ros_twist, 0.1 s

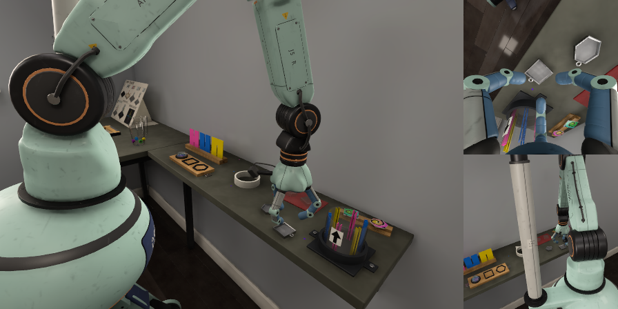R 391 -23 46, 1 0 -100, 86 51 1, 52, tips 0 -34 135, 29 17 135, -29 17 135. Base. Camera 98 -463 410, 29 88 -36, 95 -31 1

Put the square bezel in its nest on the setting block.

twist: {linear: {x: 0.005, y: 0.001, z: -0.025}, angular: {x: 0.00, y: 0.00, z: 0.00}}
gripper: {position: 0.053}
thumb: {thumb_x: 0.000, thumb_y: 0.000, thumb_z: 0.000}
index: {index_x: 0.000, index_y: 0.000, index_z: 0.000}
middle: {middle_x: 0.000, middle_y: 0.000, middle_z: 0.000}
cmd_vel: {linear: {x: 0.000, y: 0.000}, angular: {z: 0.00}}
